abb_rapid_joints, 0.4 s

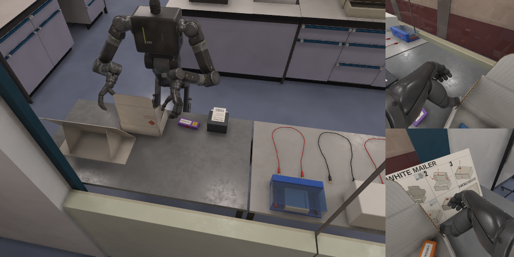R joints 24 32 -32 124 2 -85 106, 503 -171 177, 54 46 -71, 65 -76 0, 56, tips 16 10 124, 21 81 125, 4 81 126, -12 82 121, -27 84 109. L joints 23 27 -28 123 2 -83 99, 510 162 180, 52 -48 -71, -68 -74 0, 58, tips 15 -8 124, 21 -81 126, 4 -81 125, -12 -82 122, -28 -84 109. Torso joints 384. Base. Camera 1490 495 1236, -64 -12 -76, -17 99 -2
T_ROB_R: MoveAbsJ [24.3,31.6,-32.2,123.9,1.9,-84.7,105.6], vmax, fine, tool0;
T_ROB_R: g_MoveTo 55.8;
T_ROB_R: Set_thumb [16.4,10.3,124.2];
T_ROB_R: Set_index [21.0,80.9,125.5];
T_ROB_R: Set_middle [4.5,81.4,125.5];
T_ROB_R: Set_ring [-12.4,82.0,121.4];
T_ROB_R: Set_little [-27.3,84.0,109.3];
T_ROB_L: MoveAbsJ [22.9,27.1,-28.1,122.6,2.1,-83.3,99.2], vmax, fine, tool0;
T_ROB_L: g_MoveTo 58.0;
T_ROB_L: Set_thumb [15.3,-8.2,124.5];
T_ROB_L: Set_index [21.2,-81.3,125.8];
T_ROB_L: Set_middle [3.8,-81.1,125.2];
T_ROB_L: Set_ring [-12.4,-82.3,121.7];
T_ROB_L: Set_little [-27.7,-83.7,109.3];
Set_torso [384.2];
Set_base [0.0,0.0,0.0];

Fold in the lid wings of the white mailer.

T_ROB_R: MoveAbsJ [26.5,38.1,-32.0,120.8,19.8,-69.4,94.2], vmax, fine, tool0;
T_ROB_R: g_MoveTo 57.3;
T_ROB_R: Set_thumb [16.3,9.4,124.2];
T_ROB_R: Set_index [21.0,81.1,125.5];
T_ROB_R: Set_ring [-12.4,81.9,121.4];
T_ROB_R: Set_little [-27.5,83.4,109.1];
T_ROB_L: MoveAbsJ [25.5,33.3,-28.1,119.1,20.4,-70.5,87.5], vmax, fine, tool0;
T_ROB_L: g_MoveTo 59.0;
T_ROB_L: Set_thumb [16.3,-7.7,124.4];
T_ROB_L: Set_index [21.2,-81.5,125.8];
T_ROB_L: Set_middle [3.8,-81.5,125.7];
T_ROB_L: Set_ring [-12.5,-82.1,121.6];
T_ROB_L: Set_little [-27.7,-83.6,109.3];
Set_base [0.0,-0.1,0.0];
